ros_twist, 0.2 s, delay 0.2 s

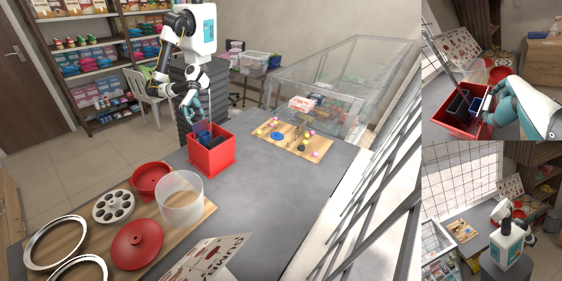R 392 -437 167, 65 -8 -75, -13 -99 0, 26, tips 15 18 124, 15 74 125, 6 45 63, -10 43 56, -22 42 51. Base. Camera 889 -893 584, -54 58 -61, 74 67 -3

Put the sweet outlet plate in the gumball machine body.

twist: {linear: {x: 0.003, y: -0.001, z: -0.118}, angular: {x: -0.04, y: -0.14, z: 0.00}}
gripper: {position: 0.010}
thumb: {thumb_x: 0.000, thumb_y: 0.000, thumb_z: 0.000}
index: {index_x: 0.000, index_y: 0.000, index_z: 0.000}
middle: {middle_x: 0.000, middle_y: 0.000, middle_z: 0.000}
ring: {ring_x: 0.000, ring_y: 0.000, ring_z: 0.000}
little: {little_x: 0.000, little_y: 0.000, little_z: 0.000}
cmd_vel: {linear: {x: 0.000, y: 0.000}, angular: {z: 0.00}}
